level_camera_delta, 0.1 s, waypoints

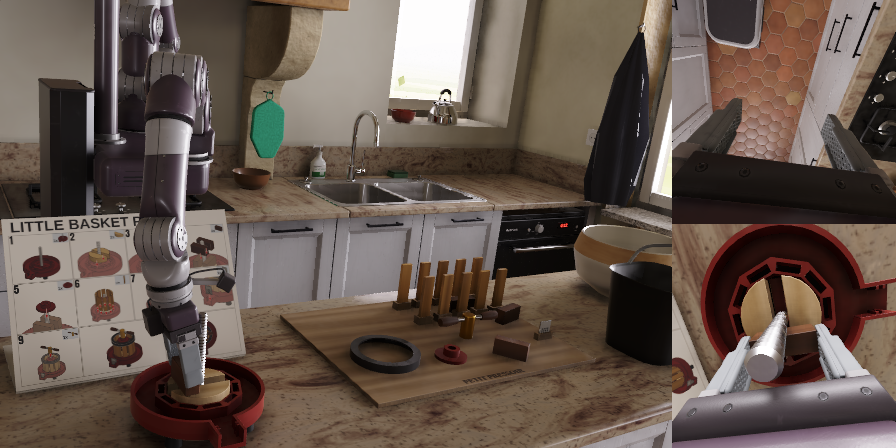R -193 527 1005, 18 98 11, 51 0 -86, 71. L -484 271 2034, 0 100 0, -49 0 87, 94. Base. Camera 623, 2 26 97, 100 -10 0

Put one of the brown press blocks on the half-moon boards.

R500501500501500500510 L500500500 B500500499
